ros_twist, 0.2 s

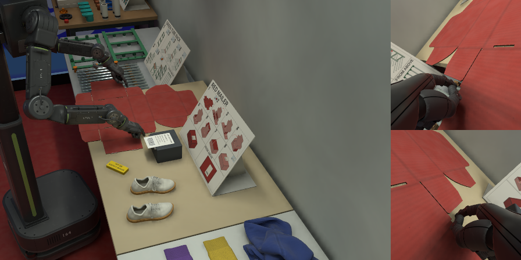R 329 -400 6, 1 1 -100, 99 -14 1, 0, tips 28 66 79, 24 93 102, 5 34 54, -8 32 49, -19 31 46. L 486 66 5, 0 0 -100, -73 68 0, 0, tips 28 -66 80, 24 -92 102, 4 -34 54, -8 -32 50, -18 -31 46. Base. Camera -369 -1810 1241, 47 64 -60, 82 -57 4

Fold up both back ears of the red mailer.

right_twist: {linear: {x: 0.009, y: 0.034, z: -0.004}, angular: {x: -0.02, y: 0.01, z: -0.01}}
right_gripper: {position: 0.000}
right_thumb: {thumb_x: 0.000, thumb_y: 0.000, thumb_z: 0.000}
right_index: {index_x: 0.000, index_y: 0.000, index_z: 0.000}
right_middle: {middle_x: 0.000, middle_y: 0.000, middle_z: 0.000}
right_ring: {ring_x: 0.000, ring_y: 0.000, ring_z: 0.000}
right_little: {little_x: 0.000, little_y: 0.000, little_z: 0.000}
left_twist: {linear: {x: -0.009, y: -0.032, z: -0.007}, angular: {x: 0.00, y: 0.00, z: 0.00}}
left_gripper: {position: 0.000}
left_thumb: {thumb_x: 0.000, thumb_y: 0.000, thumb_z: 0.000}
left_index: {index_x: 0.000, index_y: 0.000, index_z: 0.000}
left_middle: {middle_x: 0.000, middle_y: 0.000, middle_z: 0.000}
left_ring: {ring_x: 0.000, ring_y: 0.000, ring_z: 0.000}
left_little: {little_x: 0.000, little_y: 0.000, little_z: 0.000}
cmd_vel: {linear: {x: 0.000, y: 0.000}, angular: {z: 0.00}}
